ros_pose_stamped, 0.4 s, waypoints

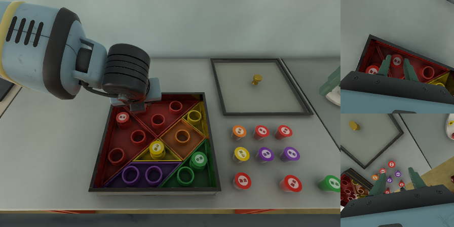R 427 -348 179, 0 0 -100, -43 -90 0, 60. L 508 86 52, 43 7 -90, 17 -99 0, 34. Base. Head 0 55. Camera 211 0 419, 58 0 -82, 0 -100 0
right_pose: {position: {x: 0.4271, y: -0.3483, z: 0.1787}, orientation: {x: -0.976, y: 0.220, z: 0.001, w: 0.002}}
right_gripper: {position: 0.0598}
left_pose: {position: {x: 0.5084, y: 0.0863, z: 0.0519}, orientation: {x: -0.971, y: -0.081, z: -0.225, w: 0.018}}
left_gripper: {position: 0.0341}
base: {forward: 0.0000, left: 0.0000, turn_left: 0.000}
head: {pan: 0.002, tilt: 0.958}

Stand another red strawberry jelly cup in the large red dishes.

left_pose: {position: {x: 0.5074, y: 0.0864, z: 0.0529}, orientation: {x: -0.971, y: -0.084, z: -0.221, w: 0.019}}
left_gripper: {position: 0.0411}
base: {forward: -0.0004, left: 0.0000, turn_left: 0.000}
head: {pan: 0.000, tilt: 0.956}
